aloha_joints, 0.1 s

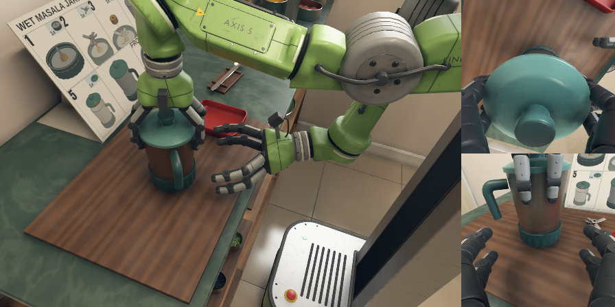R joints -72 -18 61 22 73 56 6, 415 221 79, 90 35 -26, 37 -93 0, 118, tips 18 -67 147, 18 67 146, -18 67 147, -18 -67 147. L joints 8 -14 76 39 45 -126 60, 509 258 132, 0 0 -100, -92 -40 0, 86, tips 19 51 146, 18 -52 146, -18 -51 147, -18 49 146. Torso joints 844. Base. Camera 262 664 568, 20 -67 -71, -93 -35 7
[0.140, -0.250, 1.331, 0.686, 0.778, -2.197, 1.047, 0.68, 0.019, 0.051, 0.146, 0.018, -0.052, 0.146, -0.018, -0.051, 0.147, -0.018, 0.049, 0.146, -1.256, -0.322, 1.060, 0.385, 1.270, 0.982, 0.103, 0.94, 0.018, -0.067, 0.147, 0.018, 0.067, 0.146, -0.018, 0.067, 0.147, -0.018, -0.067, 0.147, 0.844, 0.000, 0.000, 0.000]

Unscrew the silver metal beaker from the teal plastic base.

[0.135, -0.231, 1.269, 0.758, 0.804, -2.248, 0.533, 0.56, 0.018, 0.018, 0.143, 0.021, 0.007, 0.130, -0.015, 0.007, 0.131, -0.015, -0.007, 0.130, -1.256, -0.323, 1.060, 0.386, 1.269, 0.982, 0.104, 0.94, 0.018, -0.068, 0.146, 0.018, 0.067, 0.146, -0.018, 0.066, 0.147, -0.018, -0.067, 0.147, 0.844, 0.000, 0.000, 0.000]
